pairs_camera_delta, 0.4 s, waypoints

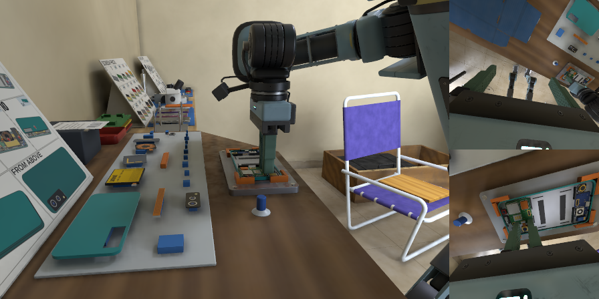R 77 27 584, 0 96 30, -10 -29 95, 16. L 92 -126 208, 1 96 30, -35 -27 90, 110. Base. Camera 226, -1 -96 -30

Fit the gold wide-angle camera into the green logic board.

R: position x=+0 y=-4 z=-1 rotation rx=+0.1 ry=+0.6 rz=-0.3 grip=+1 | L: position x=+0 y=+0 z=+0 | base forward=+0 left=+0 turn_left=+0.0
